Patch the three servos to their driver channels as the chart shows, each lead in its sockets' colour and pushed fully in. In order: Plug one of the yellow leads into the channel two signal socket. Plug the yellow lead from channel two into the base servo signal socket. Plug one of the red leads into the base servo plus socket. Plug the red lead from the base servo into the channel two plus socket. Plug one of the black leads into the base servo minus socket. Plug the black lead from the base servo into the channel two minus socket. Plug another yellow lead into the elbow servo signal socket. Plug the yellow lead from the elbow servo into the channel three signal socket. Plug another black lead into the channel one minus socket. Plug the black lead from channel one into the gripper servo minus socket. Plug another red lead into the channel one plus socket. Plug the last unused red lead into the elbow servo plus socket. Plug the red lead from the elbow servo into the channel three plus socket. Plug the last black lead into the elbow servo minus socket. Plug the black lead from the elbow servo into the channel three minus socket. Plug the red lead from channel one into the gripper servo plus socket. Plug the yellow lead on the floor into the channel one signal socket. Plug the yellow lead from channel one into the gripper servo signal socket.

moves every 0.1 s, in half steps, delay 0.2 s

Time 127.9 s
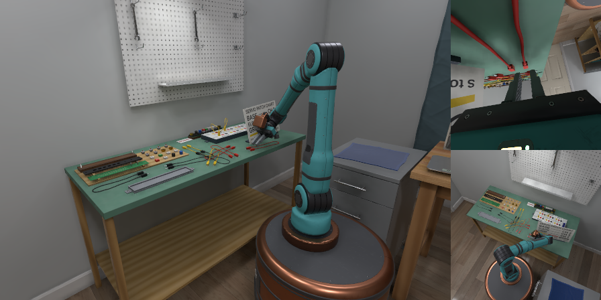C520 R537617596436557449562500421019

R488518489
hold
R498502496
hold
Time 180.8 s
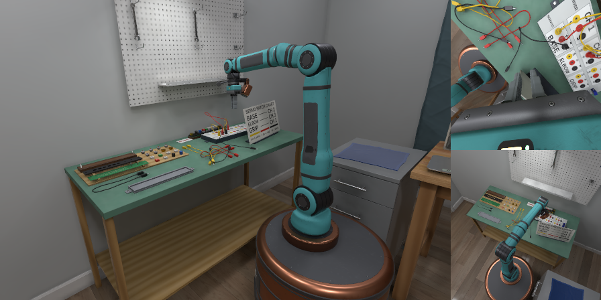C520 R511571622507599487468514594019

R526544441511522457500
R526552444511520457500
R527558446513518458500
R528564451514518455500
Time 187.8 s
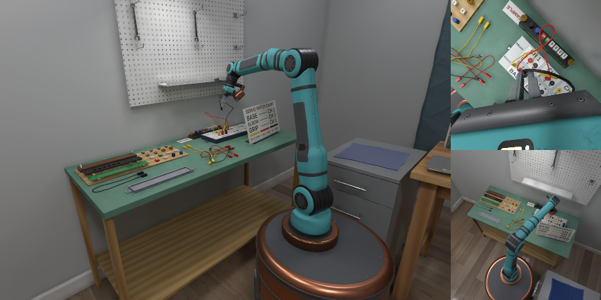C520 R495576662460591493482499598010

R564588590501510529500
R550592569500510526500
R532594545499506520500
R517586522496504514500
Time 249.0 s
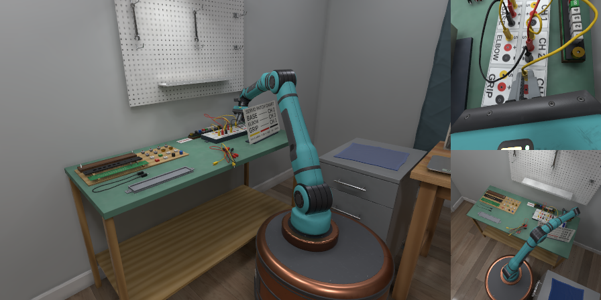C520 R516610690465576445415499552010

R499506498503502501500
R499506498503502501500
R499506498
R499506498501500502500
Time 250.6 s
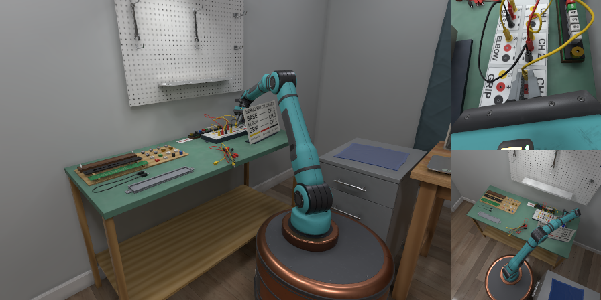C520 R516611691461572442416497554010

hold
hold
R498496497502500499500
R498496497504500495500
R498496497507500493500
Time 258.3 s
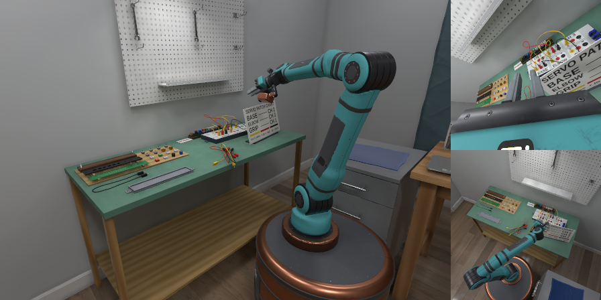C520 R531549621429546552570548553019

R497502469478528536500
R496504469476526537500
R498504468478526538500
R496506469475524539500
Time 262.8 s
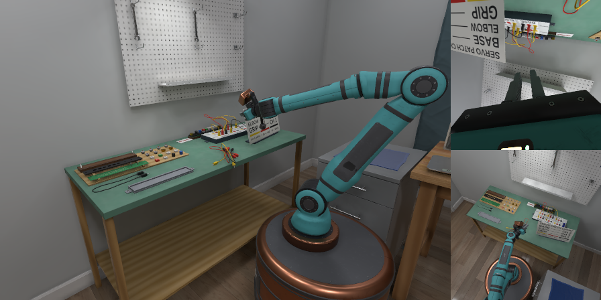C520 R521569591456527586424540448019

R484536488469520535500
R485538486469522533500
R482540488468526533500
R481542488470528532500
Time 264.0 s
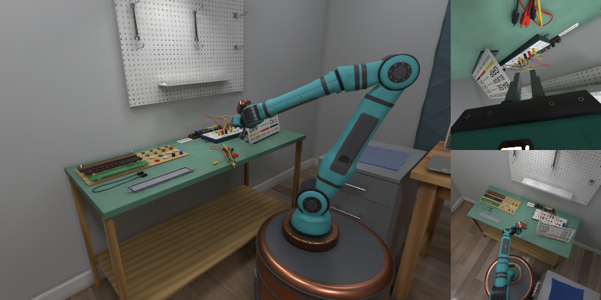C520 R513589587478547586403479486019

R480562500488546512500
R478572503490538503500
R476580505491526493500
R479578506494516487500
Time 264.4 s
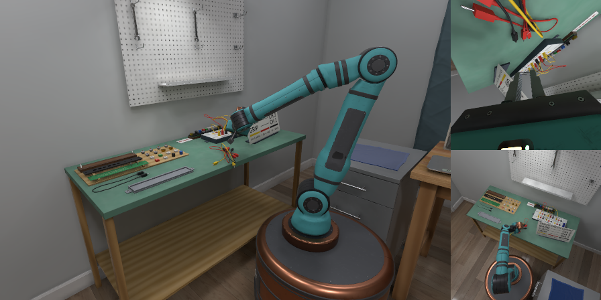C520 R509599587495552585405471513019

R484568504495508487500
R492546502495504489500
R498528501
hold
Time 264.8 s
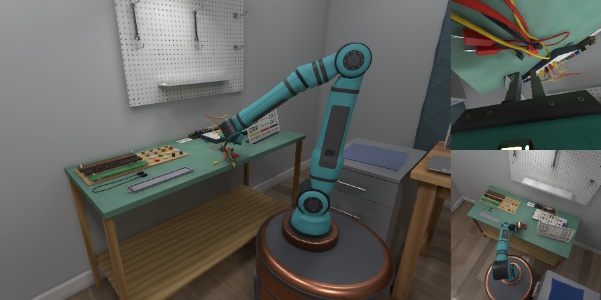C520 R506611588506555583405477523019

hold
R500500500
hold
hold
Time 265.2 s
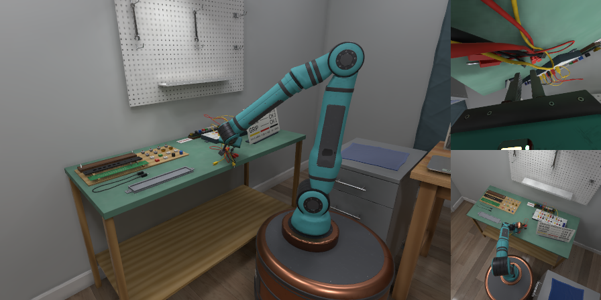C520 R506614588508556582405479523019

R501502504497498490500
R502506506495498483500
R503510510493498475500
R503510510493498473500
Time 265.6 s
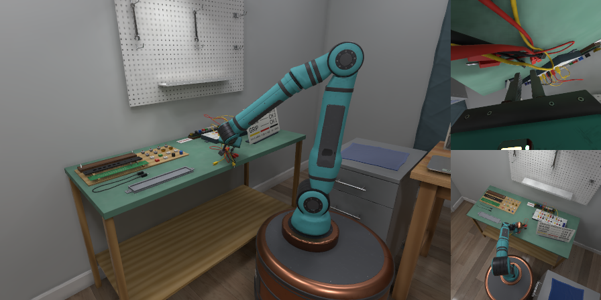C520 R505614588509556582404482523019

R503510510491498471500
R502510510491498471500
R501512510491498471500
R502512510491498471500
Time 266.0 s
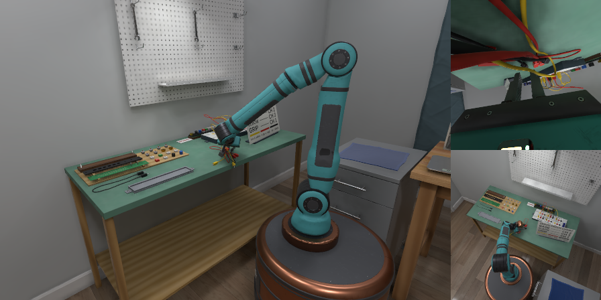C520 R506616590516558580403497522019

R502512510491498471500
R502510510491498473500
R502510510493498481500
R504510509
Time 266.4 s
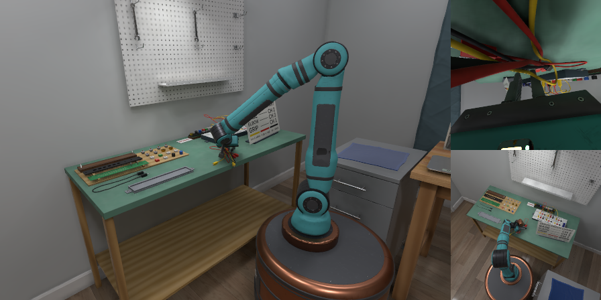C520 R506619591525559577403514521019

hold
hold
R502500502
hold
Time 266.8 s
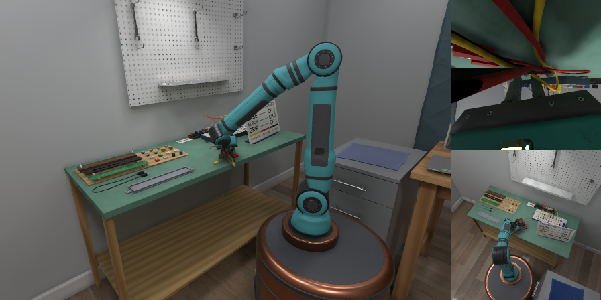C520 R506620593528559576404521520019

hold
hold
hold
R504498499
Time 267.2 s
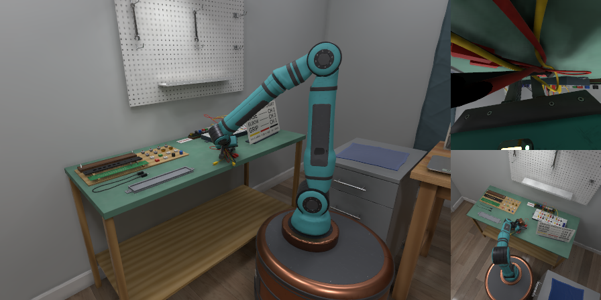C520 R506620593528559576404521520019

hold
hold
hold
hold
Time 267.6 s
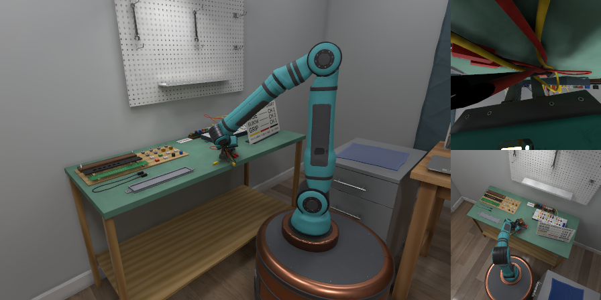C520 R506620593528559576404521520019

R502498500500500500481
hold
hold
hold
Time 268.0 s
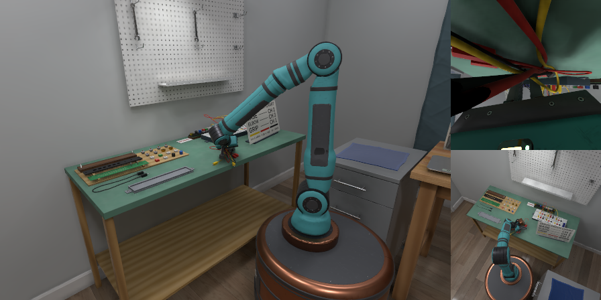C520 R506620593528559576404521520013

hold
hold
hold
R503482487500500500504
R506464472
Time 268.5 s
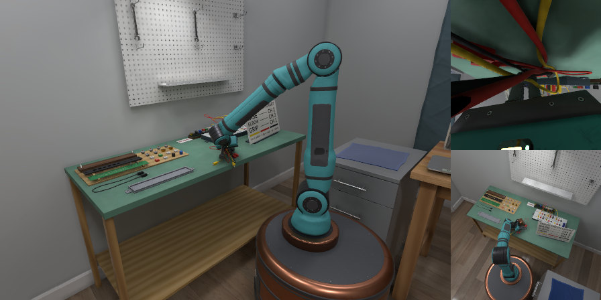C520 R506620593528559576404521520010

R511444448
R514434427502498500500
R518426408500492500500
R517424394500488500500
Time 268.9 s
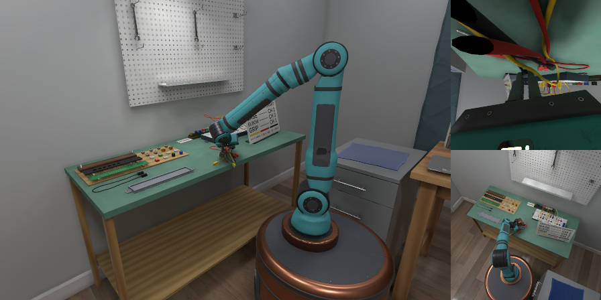C520 R507613586528559576404521519010

R506428384500482500500
R489440380500480500500
R455464386500476500500
R424490399498476500500
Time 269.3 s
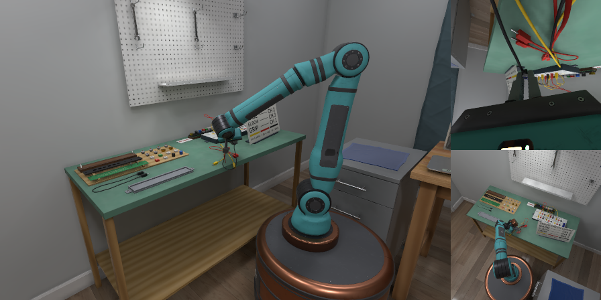C520 R508602569521558579403520511010

R393516421498474498500
R376530442498474500500
R367520463500472500500
R368496480500472502500
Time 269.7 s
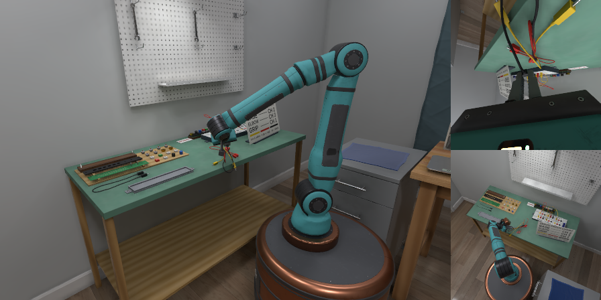C520 R494603555511558580402521498010

R388452498500470502500
R413410512500470502500
R441380519500470502500
R460362520500470500500
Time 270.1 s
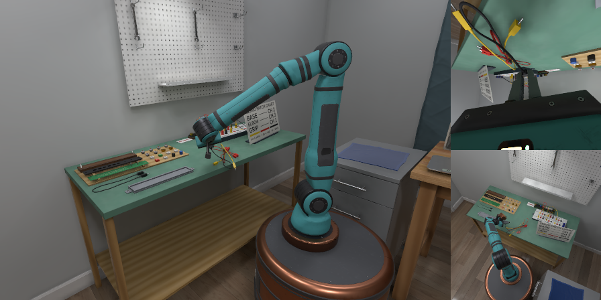C520 R475598553498559581404521483010

R472356519500470500500
R477354519502470500500
R480354517501470502500
R484354518501470503500
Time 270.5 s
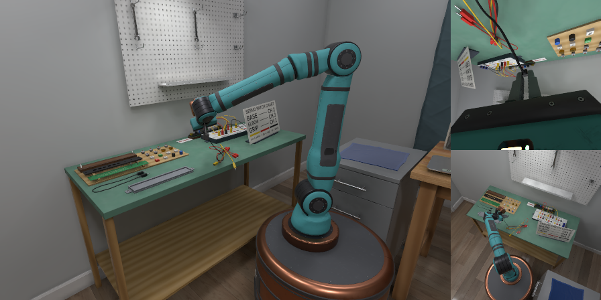C520 R469577556485559579408521467010

R485354516501470503500
R486354518502470501500
R484354515502470501500
R484354517500470500500
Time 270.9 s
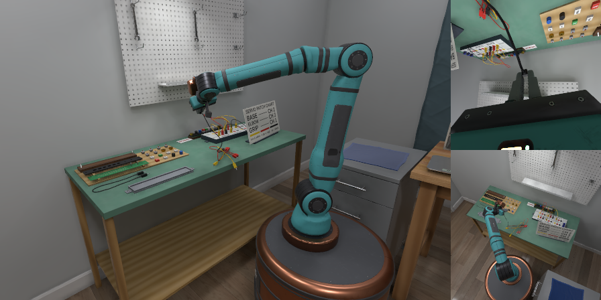C520 R466554559472559576415521453010

R484354516500470500500
R485352516501470503500
R486354517500470503500
R486354515502468501500
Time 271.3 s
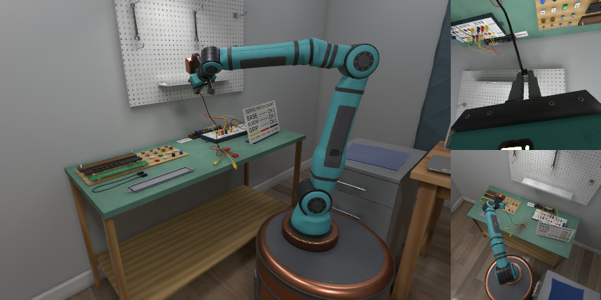C520 R463531561460559570424521439010

R486354514502468501500
R485354513501468501500
R485354516501468501500
R485356516501468501500
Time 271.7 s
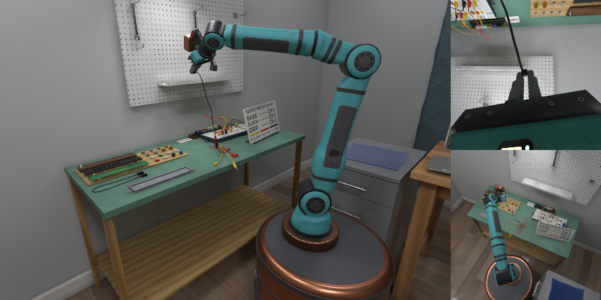C520 R460508564449559562435521427010

R486364514501470502500
R490378513501472502500
R491400509501476502500
R493422507501482502500
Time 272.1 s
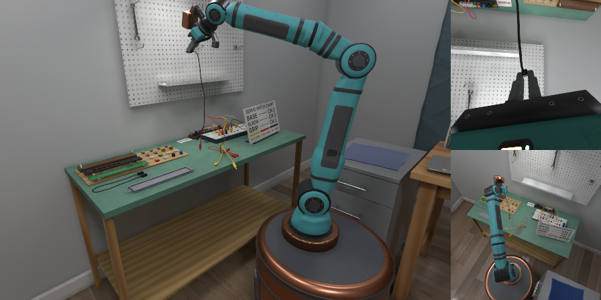C520 R458486566439559553449521417010

R496446505501488502500
R499468503
R500484500500496500500
hold
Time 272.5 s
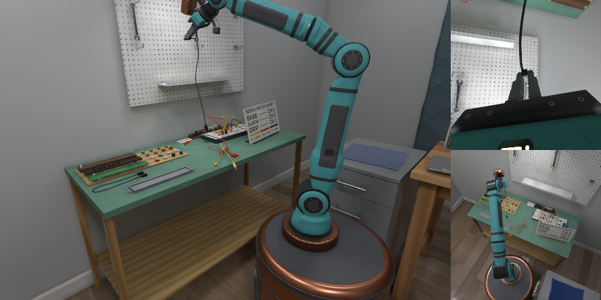C520 R457476567434559548456521413010

hold
hold
hold
hold
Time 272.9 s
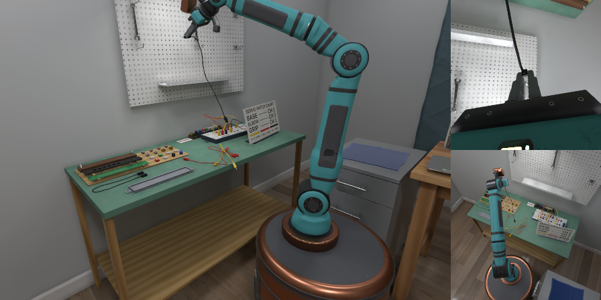C520 R456476568434559547456521413010

hold
hold
hold
hold
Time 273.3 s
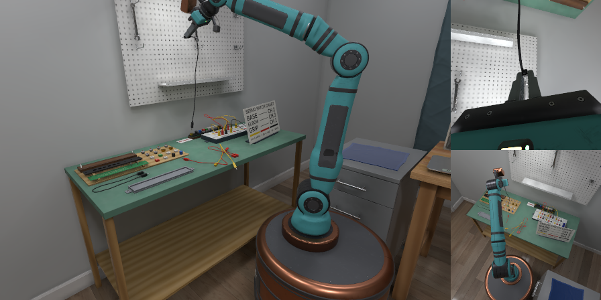C520 R456476568434559547456521413010

hold
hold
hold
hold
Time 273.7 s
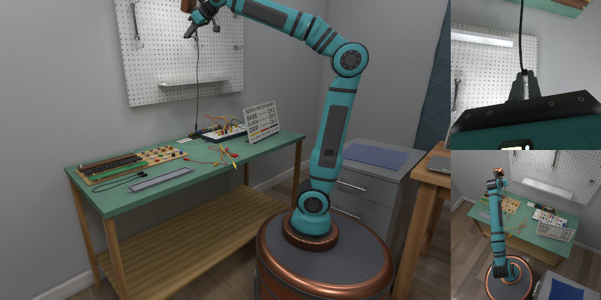C520 R456476568434559547456521413010

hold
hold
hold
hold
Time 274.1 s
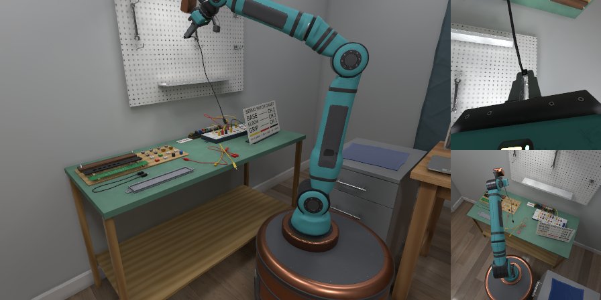C520 R456476568434559547456521413010

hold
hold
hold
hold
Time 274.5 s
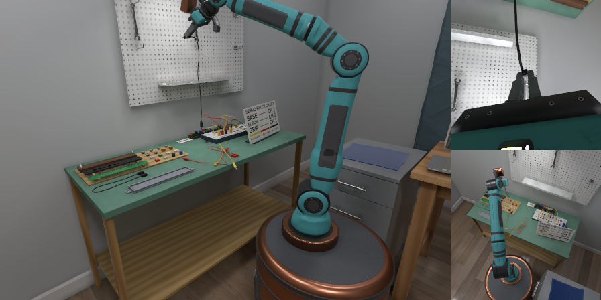C520 R456476568434559547456521413010

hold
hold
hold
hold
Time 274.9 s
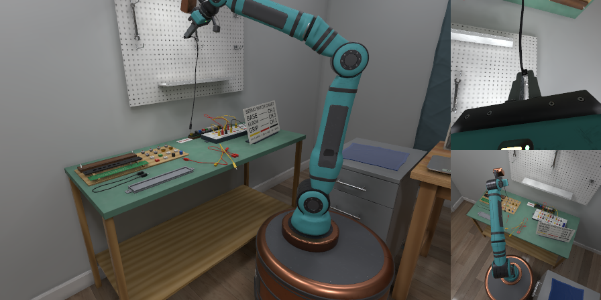C520 R456476568434559547456521413010

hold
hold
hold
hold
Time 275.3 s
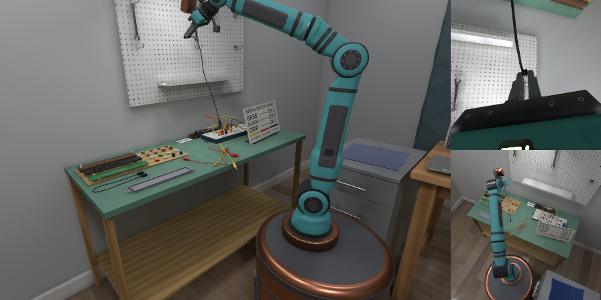C520 R456476568434559547456521413010

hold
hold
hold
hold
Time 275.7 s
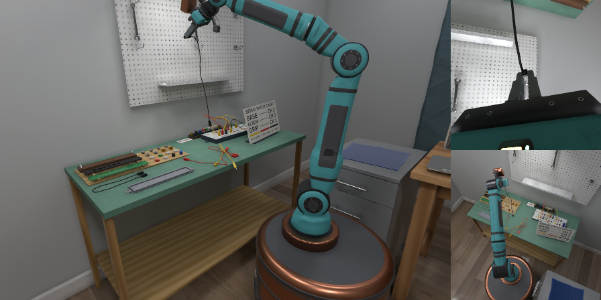C520 R456476568434559547456521413010

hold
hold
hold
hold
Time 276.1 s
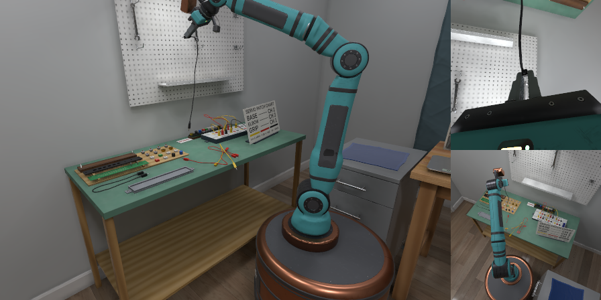C520 R456476568434559547456521413010

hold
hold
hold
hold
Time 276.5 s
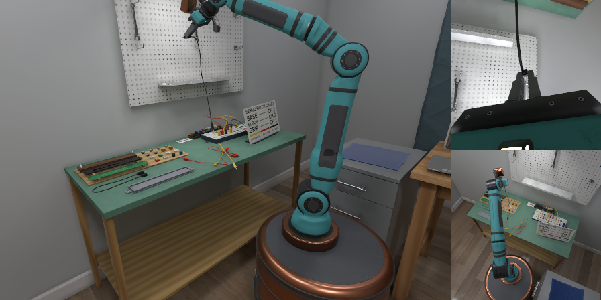C520 R456476568434559547456521413010

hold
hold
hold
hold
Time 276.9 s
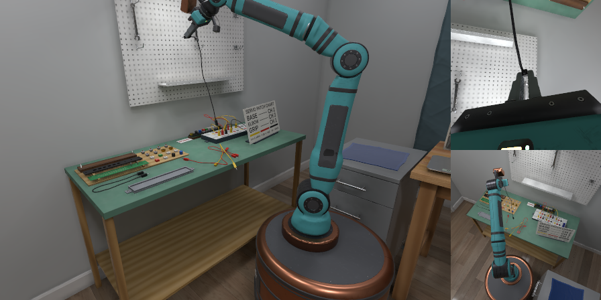C520 R456476568434559547456521413010

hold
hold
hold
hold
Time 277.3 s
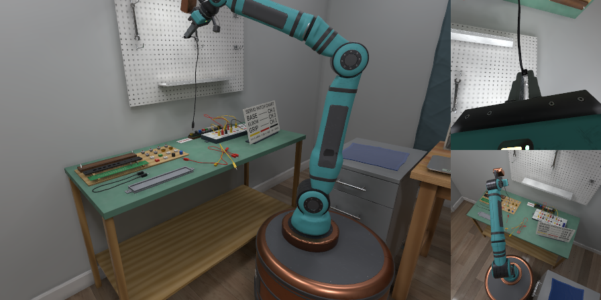C520 R456476568434559547456521413010

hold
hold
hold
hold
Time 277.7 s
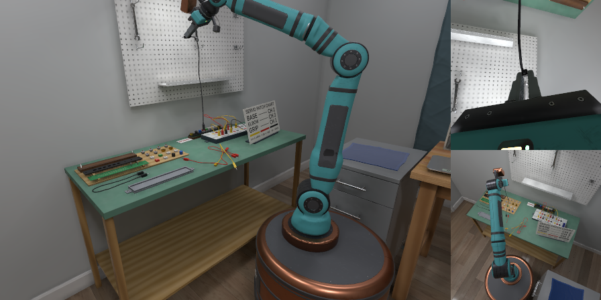C520 R456476568434559547456521413010

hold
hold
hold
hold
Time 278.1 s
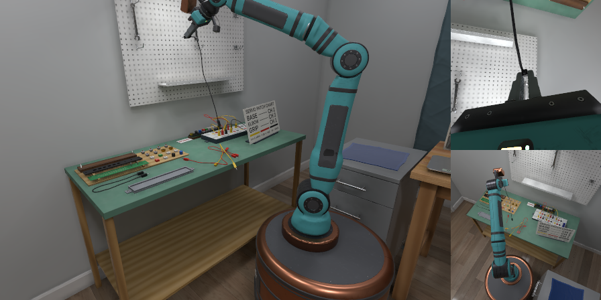C520 R456476568434559547456521413010

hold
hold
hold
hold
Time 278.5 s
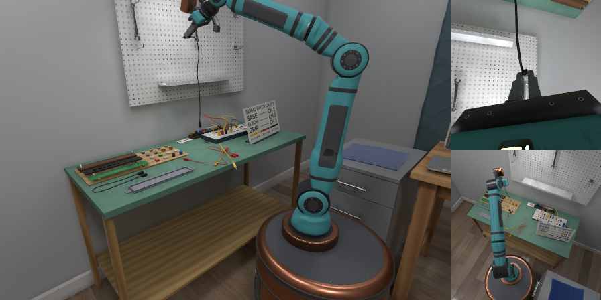C520 R456476568434559547456521413010

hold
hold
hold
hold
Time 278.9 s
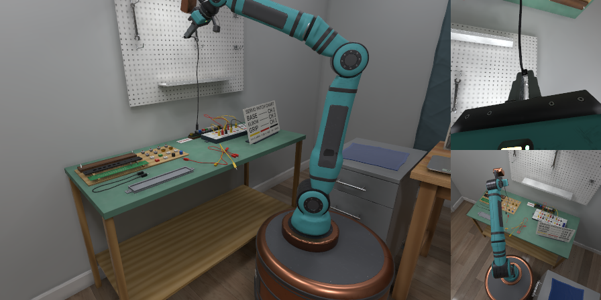C520 R456476568434559547456521413010

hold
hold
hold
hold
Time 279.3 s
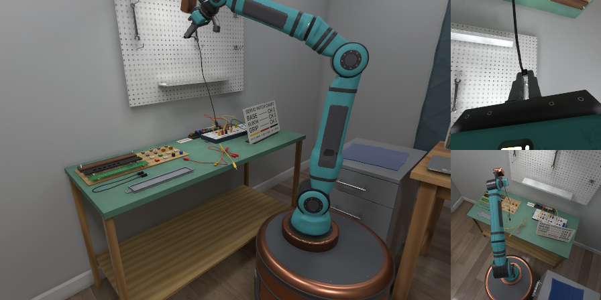C520 R456476568434559547456521413010

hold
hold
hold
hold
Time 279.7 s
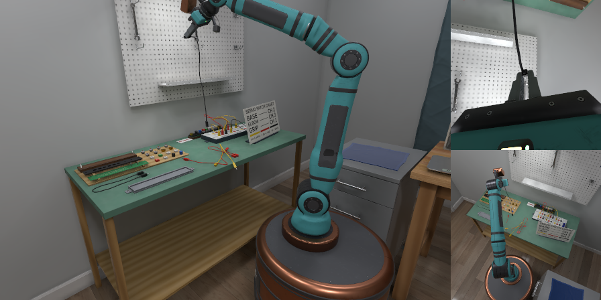C520 R456476568434559547456521413010

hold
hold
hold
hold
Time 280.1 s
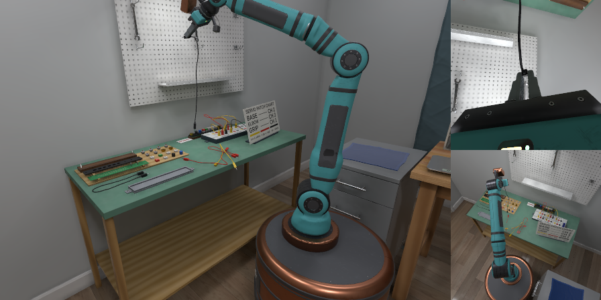C520 R456476568434559547456521413010

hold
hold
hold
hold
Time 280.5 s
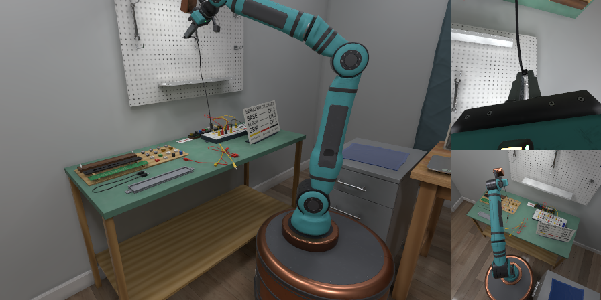C520 R456476568434559547456521413010

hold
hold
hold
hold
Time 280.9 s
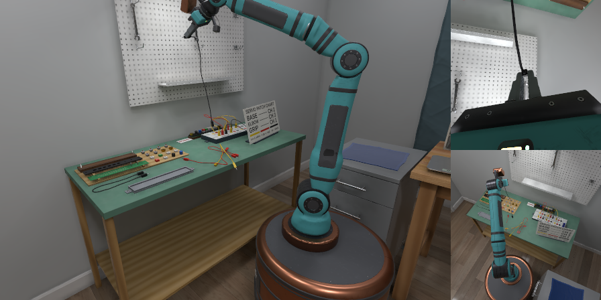C520 R456476568434559547456521413010

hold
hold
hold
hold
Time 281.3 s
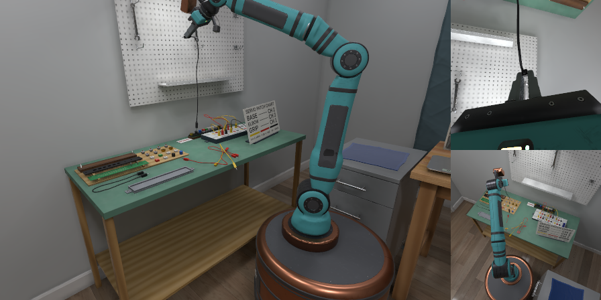C520 R456476568434559547456521413010

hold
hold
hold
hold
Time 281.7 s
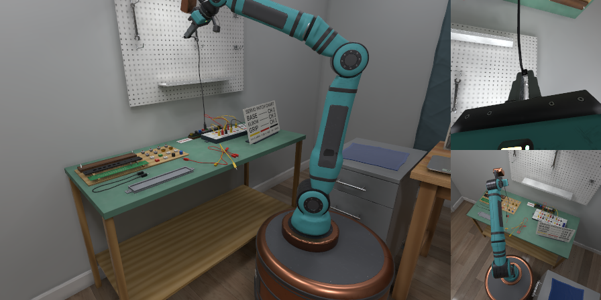C520 R456476568434559547456521413010

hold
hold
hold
R503498501498500501500
